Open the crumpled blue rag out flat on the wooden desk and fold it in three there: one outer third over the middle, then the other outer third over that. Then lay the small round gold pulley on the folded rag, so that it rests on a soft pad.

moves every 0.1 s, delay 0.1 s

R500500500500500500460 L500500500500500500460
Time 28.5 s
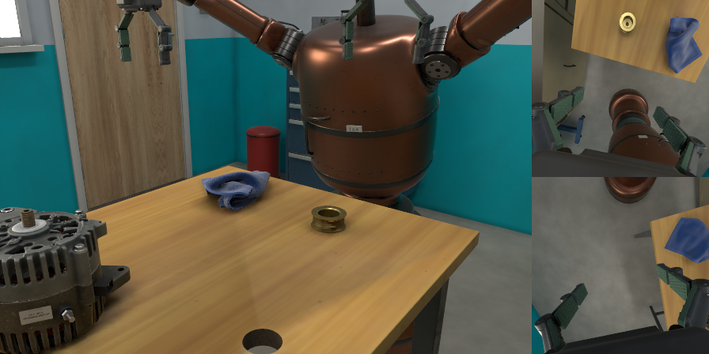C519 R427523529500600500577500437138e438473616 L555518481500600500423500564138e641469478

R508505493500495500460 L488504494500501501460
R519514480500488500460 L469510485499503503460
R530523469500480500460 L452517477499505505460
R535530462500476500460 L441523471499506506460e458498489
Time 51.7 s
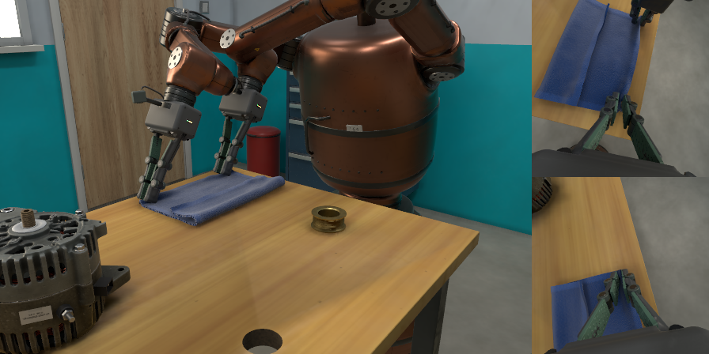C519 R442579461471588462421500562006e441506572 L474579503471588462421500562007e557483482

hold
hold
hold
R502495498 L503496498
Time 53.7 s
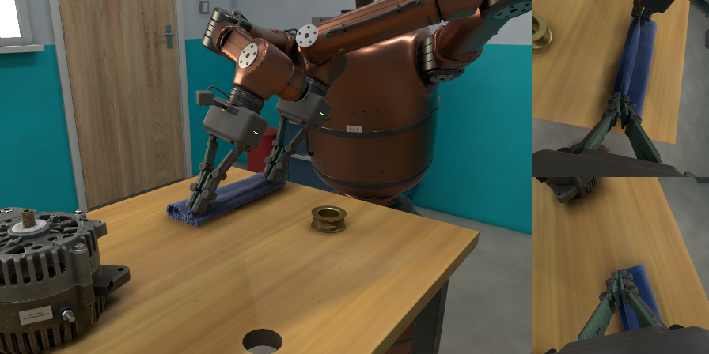C519 R469575438457586473423480561003e475507542 L502575480457586473423481561004e603485463

hold
hold
hold
R500500501500500500540 L500499501500500501536
R500500501500500500540
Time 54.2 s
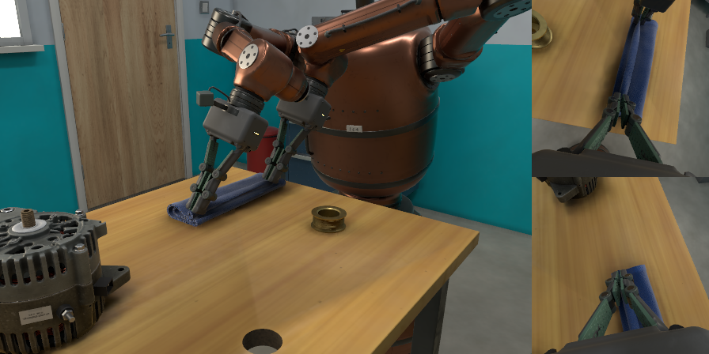C519 R470575438457586473423481561003e475507542 L502576480457586473423481561004e603484463

R500499501500500500540
R500499500500500500540 L500500500500500500500
R500499500500500500540 L500500500
R501499500500500500540
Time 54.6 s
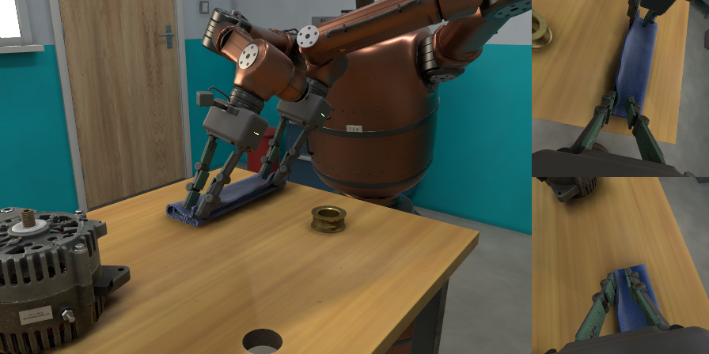C519 R469576438457586473423480561028e475507542 L502576480456586473423480561029e603484463

R501500500500500500540
R501500501500500500540
R500500501500500500540
R500500501500500500540
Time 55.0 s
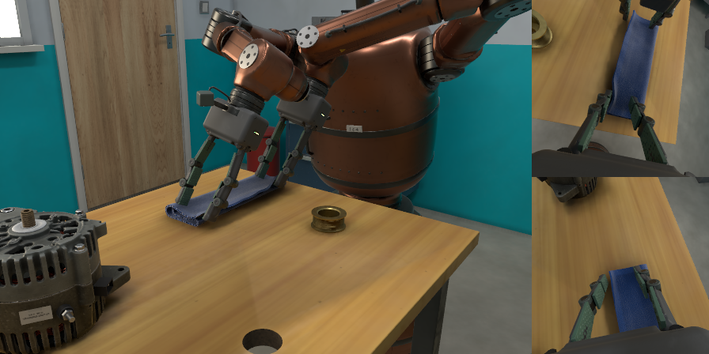C519 R470575438457586473423480561063e475507542 L502576480457586473423480561040e603484463

R499499500500500500540
R500499500500500500534
hold
hold
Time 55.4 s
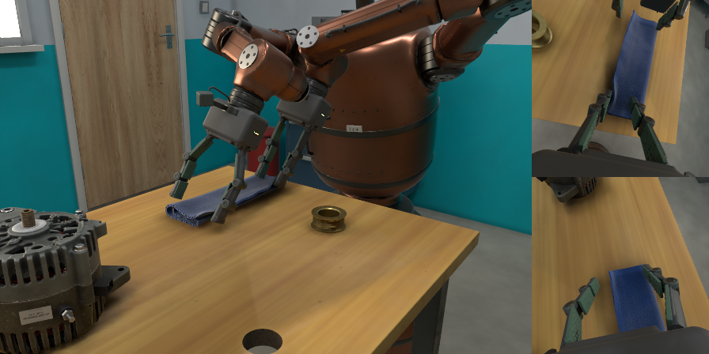C519 R469575438457586473423480561099e475507542 L502576480457586473423480561040e603484463

hold
hold
R504496497 L504496498
R511490492 L510489492
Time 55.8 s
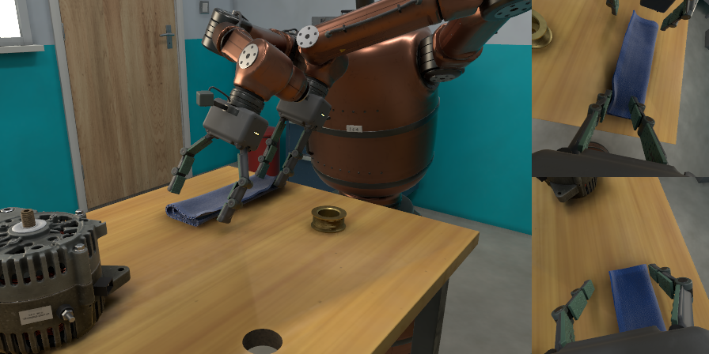C519 R470575438457586473423480561115e475507542 L503576480457586473423480561040e603484463

R522481488e523492492 L518478494
R534473489499499499500e525486491 L524465502
R546472492498499498500e523483494 L530457516
R554475496497499496500e519485495 L536455527
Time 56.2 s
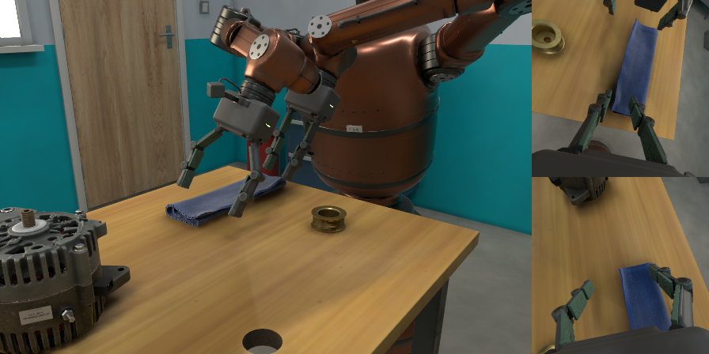C519 R476570435458586473423481560115e480506540 L508569479456586473423480561040e609483464

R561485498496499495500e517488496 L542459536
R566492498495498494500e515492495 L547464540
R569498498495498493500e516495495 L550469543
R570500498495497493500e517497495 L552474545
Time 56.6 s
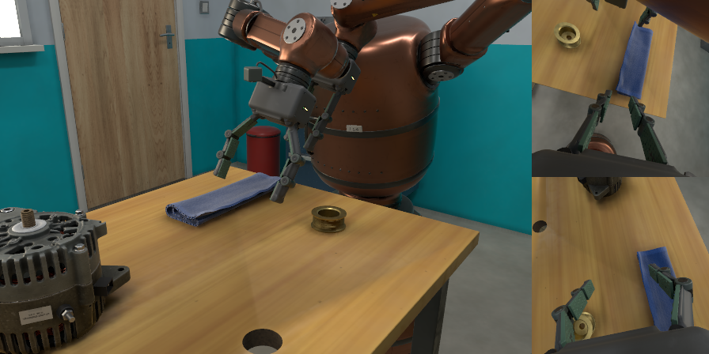C519 R497565434463587468421489560115e487501538 L522555491456586473423480561040e624475468

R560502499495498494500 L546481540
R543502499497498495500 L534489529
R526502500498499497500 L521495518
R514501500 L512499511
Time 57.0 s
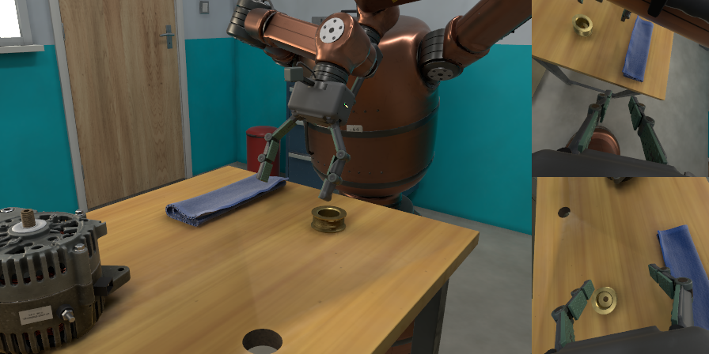C519 R512566434468588464419495559115e491501537 L533550501456586473423480561040e632473472

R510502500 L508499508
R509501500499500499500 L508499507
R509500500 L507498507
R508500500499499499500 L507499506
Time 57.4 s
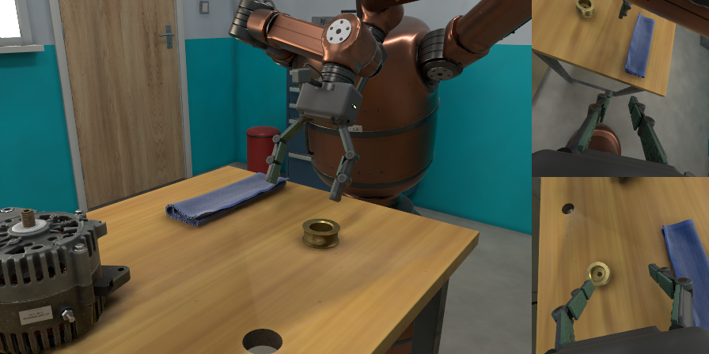C519 R516566434469588463419497559115e492501537 L536550504456586473423480561040e633473472

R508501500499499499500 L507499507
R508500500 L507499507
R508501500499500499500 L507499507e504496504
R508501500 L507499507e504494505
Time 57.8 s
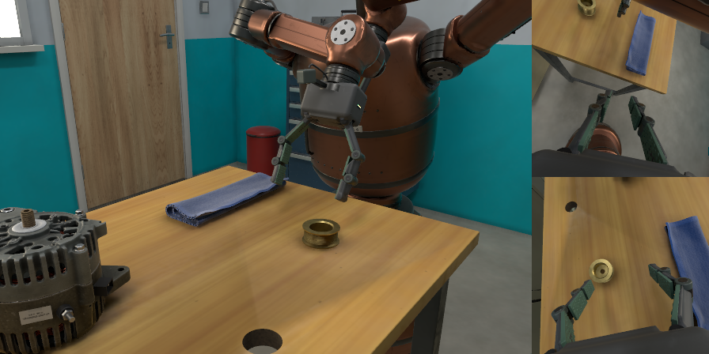C519 R518567434470588462419498558115e492501537 L538550505457586473423480561040e634473472

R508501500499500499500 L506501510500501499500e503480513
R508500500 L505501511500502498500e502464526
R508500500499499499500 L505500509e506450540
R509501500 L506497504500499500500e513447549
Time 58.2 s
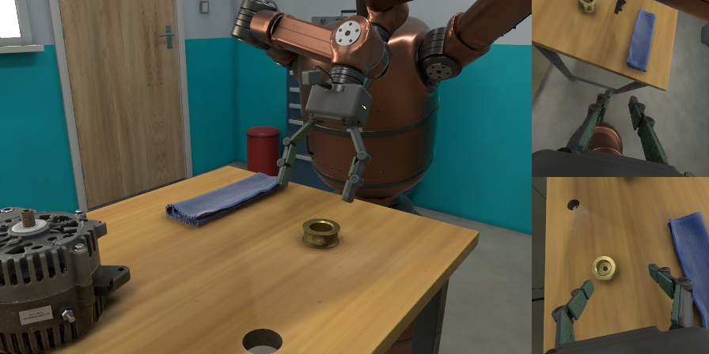C519 R520567434471588462419499558115e493502536 L540550508457586474424481562040e634468476

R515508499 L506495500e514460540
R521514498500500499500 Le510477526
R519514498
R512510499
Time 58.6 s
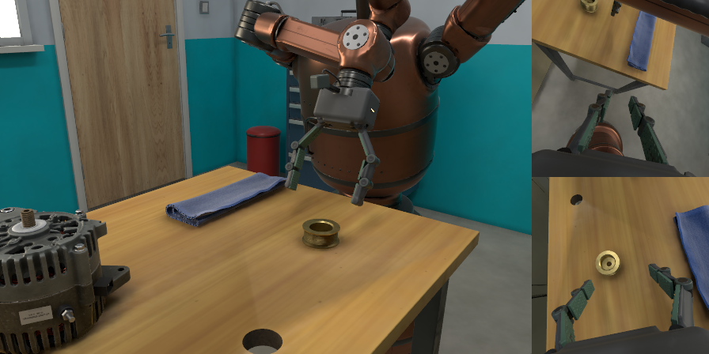C519 R526570433472588461418500558115e497503535 L541549508457586473423480561040e638454489

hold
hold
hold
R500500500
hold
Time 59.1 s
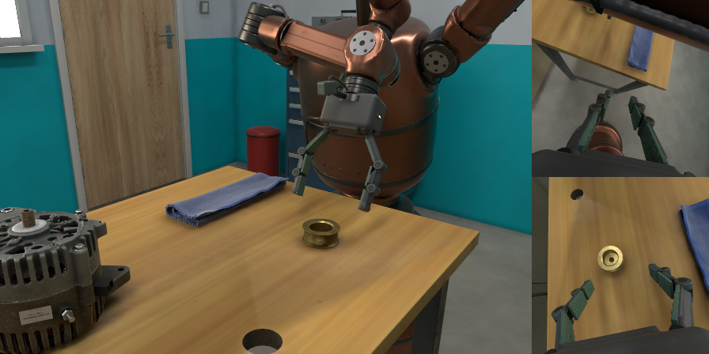C519 R527571433472588461418500558115e497504535 L541549508457586473423480561040e638454489

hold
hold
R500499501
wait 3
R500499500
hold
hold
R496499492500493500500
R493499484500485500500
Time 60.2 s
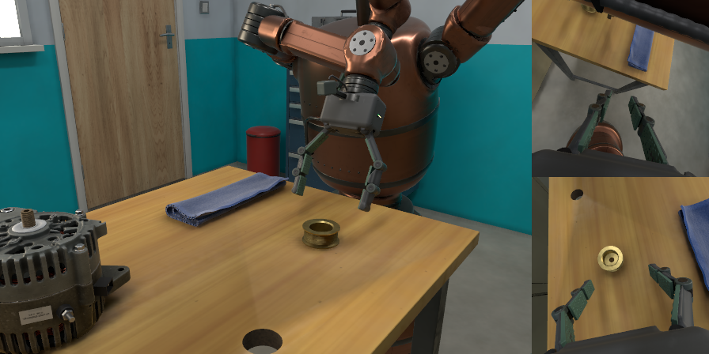C519 R527571433473588461418500558115e497504535 L541549508457586473423480561040e638454489

R489500476500479500500
R488500473499476500500
R488500472499476500500
R488499474499477500500
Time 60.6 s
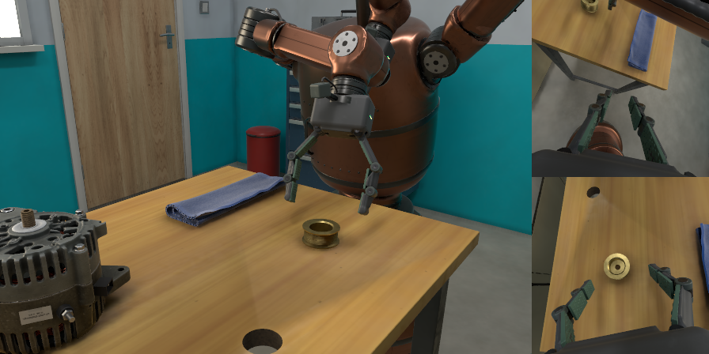C519 R524571426481588457408500540115e496506535 L541549508457586473423480561040e638454489

R491499481499483500500
hold
R498499495499495500500
hold
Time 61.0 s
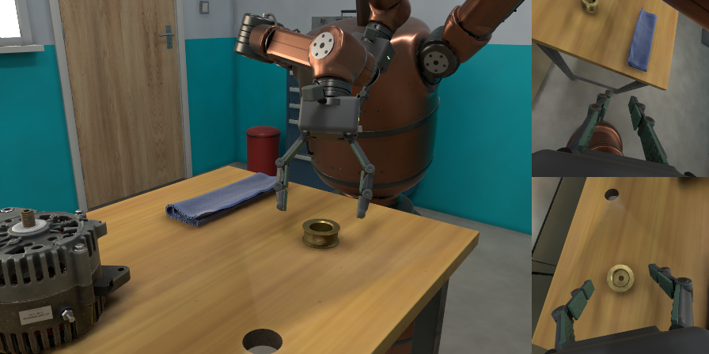C519 R521571421489588454403500523115e495510534 L541549508457586473423480561040e638454489

hold
R500500500
R500502500500500500460
R500512500500500500460e502503498
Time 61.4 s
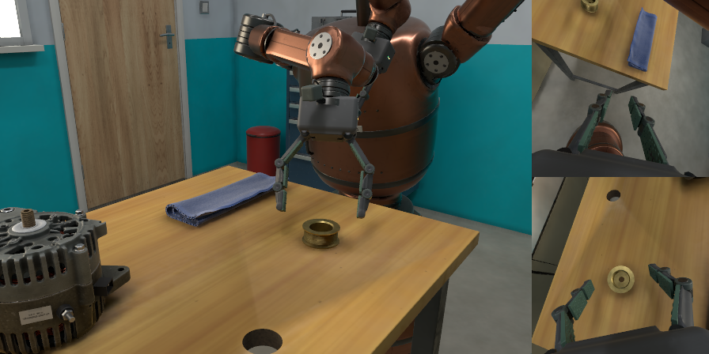C519 R521571420489588453402500522115e494510534 L541549508457586473423480561040e638454489

R500523499500500500460
R500523500500500500460
R500515500500500500460
R500505500500500500460
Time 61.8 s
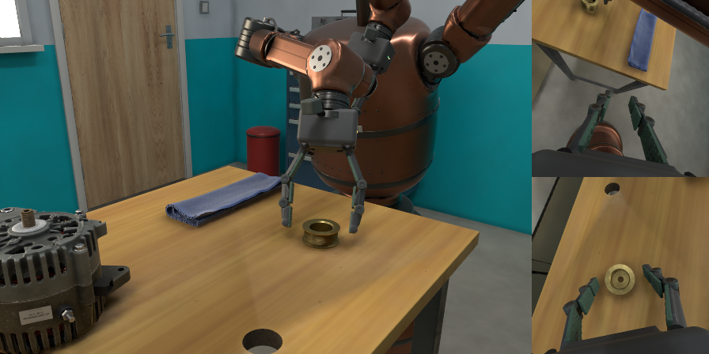C519 R521577420489588453402500522086e495512534 L541549508457586473423480561040e638454489

R501501501500500500460
R500501501500500500467
hold
R499500501
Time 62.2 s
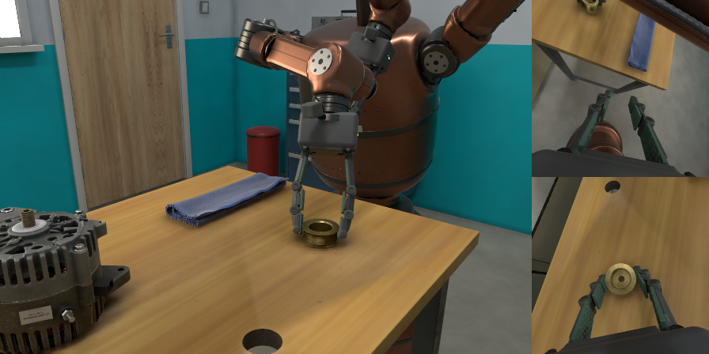C519 R522577420490588453402500522060e495513534 L541549508457586473423480561040e638454489

R498498501
R494485507
R486471516
R475462529
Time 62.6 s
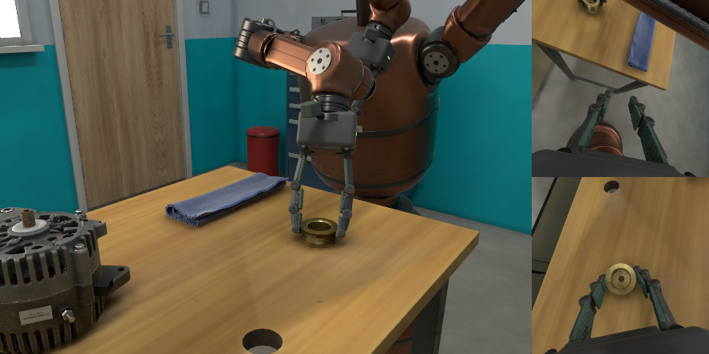C519 R521577421489588453402500522059e494512534 L541550508457586473423480561040e638454489

R465462542e440467530
R456473551e432470538
R451483557e430476544
R448491560e432482548
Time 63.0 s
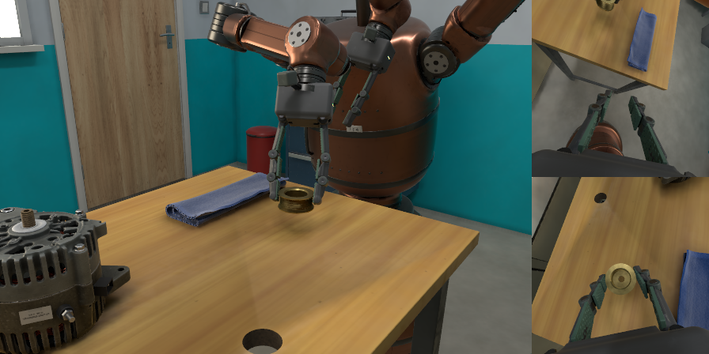C519 R510566432489587452402500522059e478503541 L541549508457586473423480561040e638454489

R448495561e436487551
R449499560e442490552
R451502558e448494552
R456511552e456500547
